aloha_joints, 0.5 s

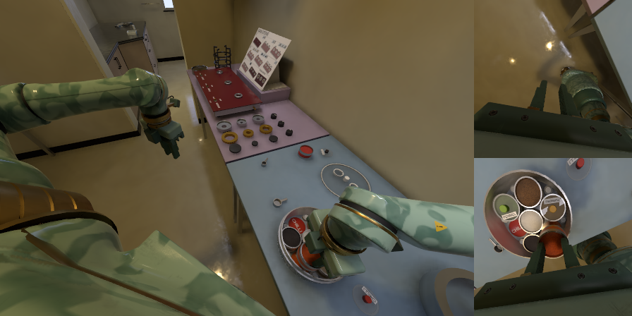R joints 96 26 -105 130 -128 94 -48, 302 -74 116, 0 0 -100, -82 -57 1, 32. L joints 120 89 -116 125 124 -108 71, 342 409 180, -1 1 -100, 0 -100 -1, 25. Torso joints 357. Base. Camera 128 40 553, 59 34 -73, 50 -87 0
[2.088, 1.547, -2.017, 2.181, 2.157, -1.881, 1.236, 0.22, 1.669, 0.448, -1.837, 2.272, -2.240, 1.642, -0.833, 0.29, 0.357, 0.000, 0.000, 0.000]

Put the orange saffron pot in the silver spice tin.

[2.088, 1.547, -2.017, 2.182, 2.157, -1.881, 1.236, 0.22, 1.596, 0.427, -1.904, 2.223, -2.324, 1.588, -0.812, 0.32, 0.357, 0.000, 0.000, 0.001]
